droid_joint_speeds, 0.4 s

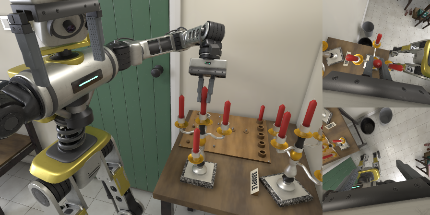R joints 164 40 -116 98 -33 109 -125, 285 -187 533, 0 0 -100, 0 -100 0, 110. L joints 89 67 -71 115 -66 79 -31, 394 183 316, 8 -52 -85, -99 -15 0, 17. Torso joints 458. Base. Camera 571 -433 648, -41 77 -50, 89 45 -3

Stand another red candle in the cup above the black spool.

[0.00, -0.01, 0.00, -0.01, 0.00, 0.00, 0.00, 0.00, -0.09, 0.02, -0.04, 0.03, -0.07, -0.09, -0.04, 0.90, -0.001, 0.000, 0.000, 0.000]
